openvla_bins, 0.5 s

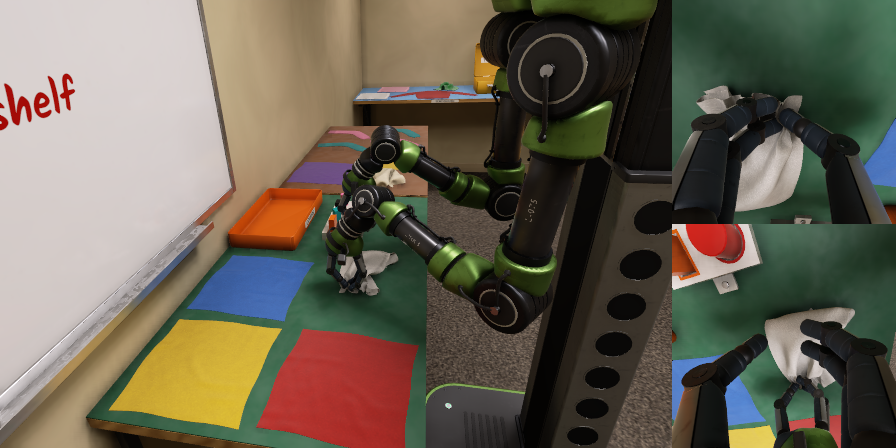R 66 -2 1117, 5 89 45, 93 11 -34, 32, tips 0 -25 145, 12 24 147, -12 24 147. L 26 147 1016, 6 89 45, -98 -4 19, 0, tips 0 4 145, 12 -14 145, -12 -8 147. Base. Camera 614, -6 -89 -46

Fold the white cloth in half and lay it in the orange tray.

128 128 128 128 128 128 63 128 128 128 128 128 128 128 128 128 125 118 120 128 128 128 1 128 128 128 128 128 128 128 128 128 128 128 128
